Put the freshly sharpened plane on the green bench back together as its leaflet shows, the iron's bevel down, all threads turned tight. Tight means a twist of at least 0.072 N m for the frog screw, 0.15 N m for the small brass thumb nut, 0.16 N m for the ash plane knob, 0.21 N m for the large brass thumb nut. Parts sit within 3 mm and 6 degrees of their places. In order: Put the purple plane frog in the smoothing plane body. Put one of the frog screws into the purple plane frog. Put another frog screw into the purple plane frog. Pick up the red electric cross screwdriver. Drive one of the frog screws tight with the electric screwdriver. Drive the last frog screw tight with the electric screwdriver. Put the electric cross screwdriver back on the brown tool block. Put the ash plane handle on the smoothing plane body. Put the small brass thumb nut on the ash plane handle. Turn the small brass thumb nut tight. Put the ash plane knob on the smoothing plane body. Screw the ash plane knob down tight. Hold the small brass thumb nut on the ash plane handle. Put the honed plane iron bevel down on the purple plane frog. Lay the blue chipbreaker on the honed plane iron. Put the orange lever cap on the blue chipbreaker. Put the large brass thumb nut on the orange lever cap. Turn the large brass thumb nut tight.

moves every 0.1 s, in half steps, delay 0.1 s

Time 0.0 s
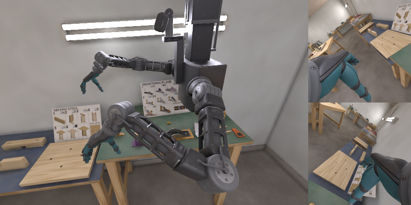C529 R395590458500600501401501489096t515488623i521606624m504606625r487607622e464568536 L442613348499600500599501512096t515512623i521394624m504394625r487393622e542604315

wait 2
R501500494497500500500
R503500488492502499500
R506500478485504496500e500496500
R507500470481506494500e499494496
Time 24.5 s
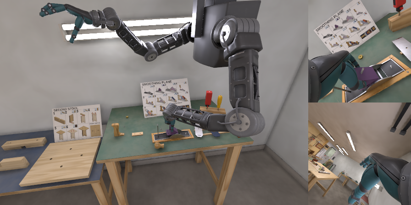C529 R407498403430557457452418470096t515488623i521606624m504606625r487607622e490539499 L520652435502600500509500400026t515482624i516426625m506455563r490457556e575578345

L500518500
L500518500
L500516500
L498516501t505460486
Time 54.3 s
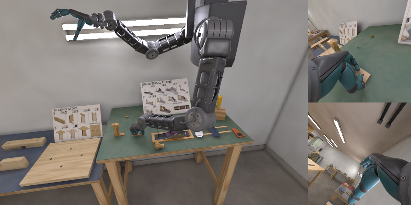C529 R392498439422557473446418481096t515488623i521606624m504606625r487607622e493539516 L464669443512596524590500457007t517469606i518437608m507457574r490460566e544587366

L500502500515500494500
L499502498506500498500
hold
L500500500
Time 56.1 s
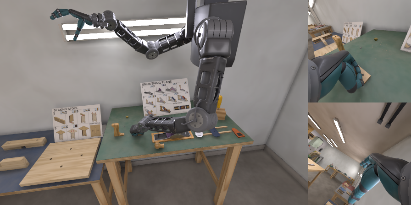C529 R392498439422557473446418481096t515488623i521606624m504606625r487607622e493539516 L464669443512593535594500465000t517464606i519448608m507457572r490460564e544587364

Lt501497499r500499498
Li501502499
hold
hold
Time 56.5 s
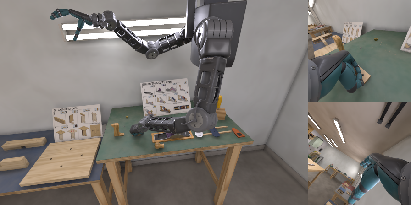C529 R392498439422557473446418481096t515488623i521606624m504606625r487607622e493539516 L464669443512593535594500465000t517464606i519448608m507457569r490459561e544587364

Lt500499499i500501499
Lt500501500i499500500
Lt500503500i500498500
Lt500505501i499495500
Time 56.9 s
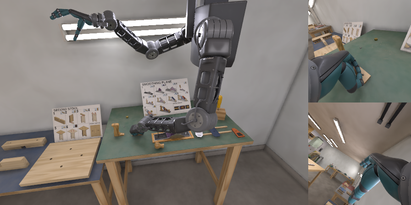C529 R392498439422557473446418481096t515488623i521606624m504606625r487607622e493539516 L464669443512593535594500465000t517464606i519448608m507457569r490459561e544587364

Lt500507502i499489500m500500501r500500501
Lt500503500m500500503r500501503
Lm500500504r500501504
hold
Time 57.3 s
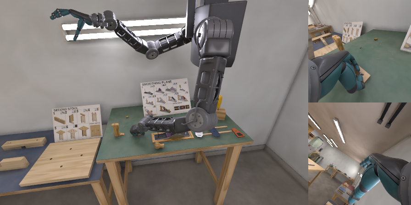C529 R392498439422557473446418481096t515488623i521606624m504606625r487607622e493539516 L464670443513593535594500465008t517470607i518438608m507457570r490459562e544587364

Lm499500502r500500502
hold
L500498500
L500494500
L500490500
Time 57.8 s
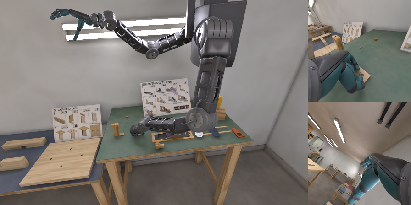C529 R392498439422557473446418481096t515488623i521606624m504606625r487607622e493539516 L464669443512593535594500465008t517469606i518436608m506457574r490460566e544587364

L500488500m500500501
L503490498500504500500
L512492493499512498500
L516494491500514497500
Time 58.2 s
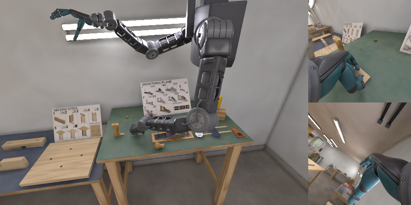C529 R392498439422557473446418481096t515488623i521606624m504606625r487607622e493539516 L464667443513593535593500465008t517469606i518436608m506457574r490460566e545586363

L512496493502512499500
L508498497
hold
hold
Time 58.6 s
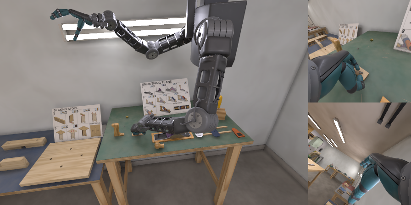C529 R392498439422557473446418481096t515488623i521606624m504606625r487607622e493539516 L467666442516593534590500457008t517469606i518436608m506457574r490460566e542584359

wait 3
L498496501t500501500i499500500
L496494501
L490500500500496500500
L487510500500494500500
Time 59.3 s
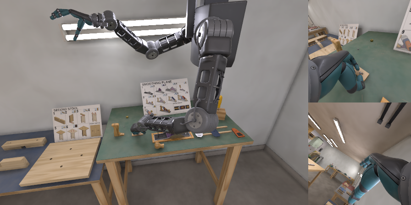C529 R392498439422557473446418481096t515488623i521606624m504606625r487607622e493539516 L466666442516593534590500457008t517470606i518436608m506457574r490460566e542584358

L488516501500494500500
L490516500500496500500
L493512500
L497510500500498500500
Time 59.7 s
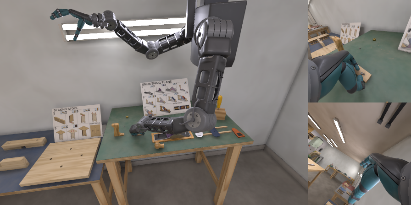C529 R392498439422557473446418481096t515488623i521606624m504606625r487607622e493539516 L464669442515593534592500461009t517470606i518436608m506457574r490460566e542585361

L500508500
L502508499
L500506500
hold
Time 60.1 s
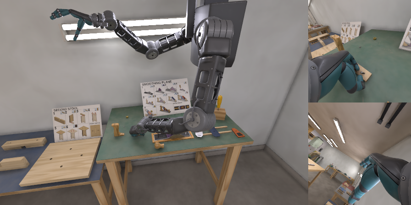C529 R392498439422557473446418481096t515488623i521606624m504606625r487607622e493539516 L464670442515593534592500461009t517470606i518436608m506457574r490460566e541585362

hold
hold
Lt500495500i500505500
hold
Li501505500
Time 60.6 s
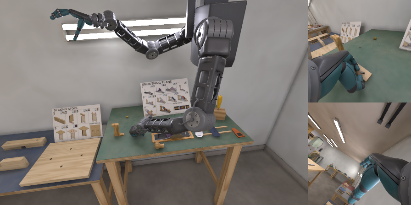C529 R392498439422557473446418481096t515488623i521606624m504606625r487607622e493539516 L464670442515593535592500461005t517468606i518438608m506457574r490460566e541585362

L500498500i501505500
Lt500499500i501505500
Lt500498500i500505500
Lt500498500i500505499
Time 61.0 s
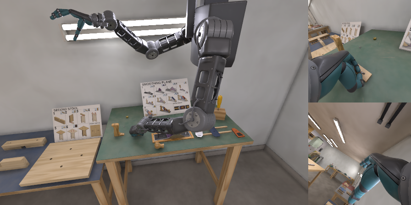C529 R392498439422557473446418481096t515488623i521606624m504606625r487607622e493539516 L464670442515593535592500461000t517464606i519444608m506457574r490460566e541585362

Lt500497500i500504499
Lt500497500
Lt500496500
Lt500496500
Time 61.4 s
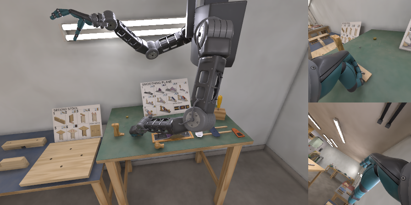C529 R392498439422557473446418481096t515488623i521606624m504606625r487607622e493539516 L464670442515593535592500461000t517461607i519448608m506457574r490460566e541585362

Lt500500499
Lt501498498i501503498m500499498r500500499
Lm500500497r500500497
Lm500500497
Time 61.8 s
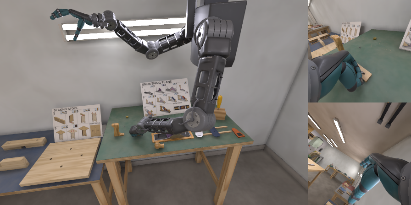C529 R392498439422557473446418481096t515488623i521606624m504606625r487607622e493539516 L464670442515593535592500461000t517460606i519448607m506456573r490460565e541585362

Lm500500497r500500497
Lm500500497r500499498
Lr500499498
Lm500500499
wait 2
L500494500
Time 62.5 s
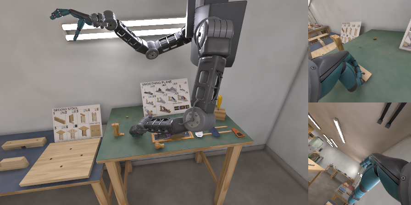C529 R392498439422557473446418481096t515488623i521606624m504606625r487607622e493539516 L464670442515593535592500461000t518460606i520449607m506457569r490459561e541585362

L500486500
L500482500
L502484499
hold
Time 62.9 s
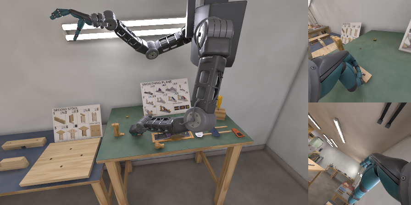C529 R392498439422557473446418481096t515488623i521606624m504606625r487607622e493539516 L464668442515593535592500461000t518460606i520449607m506457569r490459561e542585361

L500496500
hold
hold
L500500500
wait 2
L500508500
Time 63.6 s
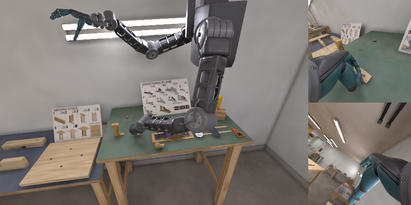C529 R392498439422557473446418481096t515488623i521606624m504606625r487607622e493539516 L464667442515593535592500461000t518460606i520449607m506457569r490459561e542585361

L500514500
L500518500
L500518500
L500512500
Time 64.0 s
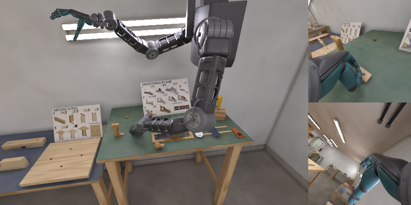C529 R392498439422557473446418481096t515488623i521606624m504606625r487607622e493539516 L464669442515593535592500461000t518460606i520449607m506457569r490459561e542585361

hold
hold
Lt500499500i499500500m500500501r500501501
Lt499500500i500499500m500500502r500501503
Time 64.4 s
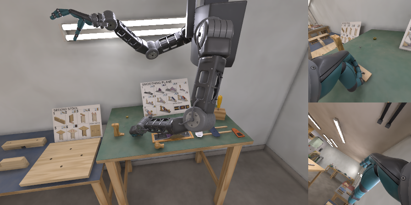C529 R392498439422557473446418481096t515488623i521606624m504606625r487607622e493539516 L464670442515593535592500461000t518460606i520449607m506457569r490459561e541585362

Lt500507500i499492500m500501503r500501504
L500500500t500511500i498487500m500501503
Lm500500502r500500502
Lm500499502
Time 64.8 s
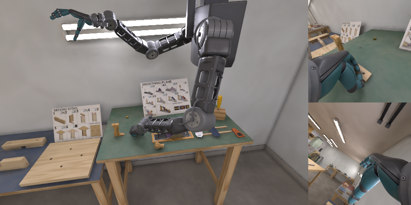C529 R392498439422557473446418481096t515488623i521606624m504606625r487607622e493539516 L464670442515593535592500461006t517468606i518438607m506458572r490460565e541585362

Lr500500501
hold
Lm500500501
hold
L500498500
L500490500
L500482500
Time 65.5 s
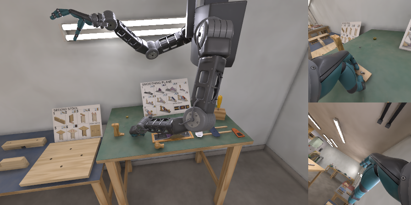C529 R392498439422557473446418481096t515488623i521606624m504606625r487607622e493539516 L464670442515593535592500461011t517471606i517435608m506457574r490460566e541585362

L500484500
hold
hold
hold
L500502503500514500500
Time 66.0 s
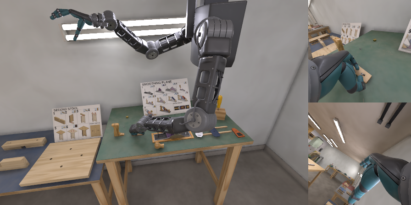C529 R392498439422557473446418481096t515488623i521606624m504606625r487607622e493539516 L464668442515593535592500461011t517471606i517435608m506457574r490460566e542585361

L501502504502528499500
L496502501502534499500
L498502501502534499500
L499504506502534499500
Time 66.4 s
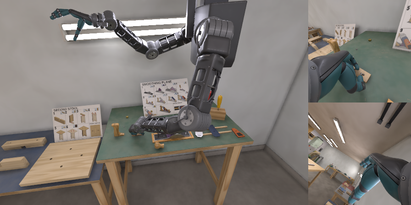C529 R392498439422557473446418481096t515488623i521606624m504606625r487607622e493539516 L464668442520593532585500448011t517471606i517435608m506457574r490460566e534581358

L499502506503536498500
L498502507503536498500
L499502506503534498500
L499504506502528499500
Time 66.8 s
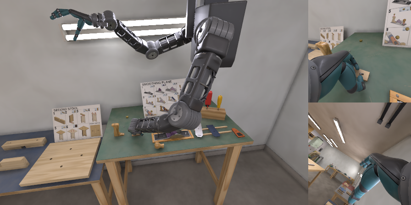C529 R392498439422557473446418481096t515488623i521606624m504606625r487607622e493539516 L464669443528592527570500429011t517471606i517435608m506457574r490460566e525579360

L498506504502522499500
L500510503500512500500
L501510502
hold
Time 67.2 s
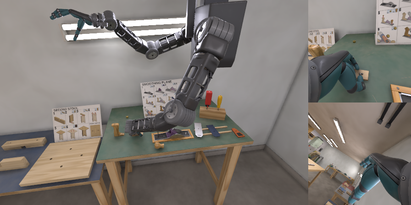C529 R392498439422557473446418481096t515488623i521606624m504606625r487607622e493539516 L464670444533591524558500419011t517471606i517435608m506457574r490460566e522579365

L500502500500500500500
hold
L500500500
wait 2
L500502500
L500504500
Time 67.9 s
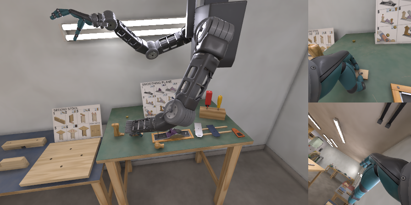C529 R392498439422557473446418481096t515488623i521606624m504606625r487607622e493539516 L464671444533591523558500418011t517471606i517435608m506457574r490460566e522580366

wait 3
Li500500501
L500504500
hold
L502504499
